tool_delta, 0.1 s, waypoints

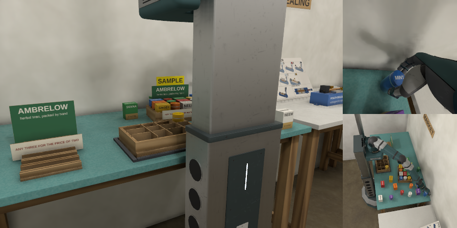R 235 251 1530, 1 100 8, 21 -8 97, 57, tips 15 11 125, 21 83 125, 4 83 125. Base. Camera 322, 0 25 97, 100 0 0

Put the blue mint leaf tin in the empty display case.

R501499500500500500483t500507500i500493500m500494500 B500500501
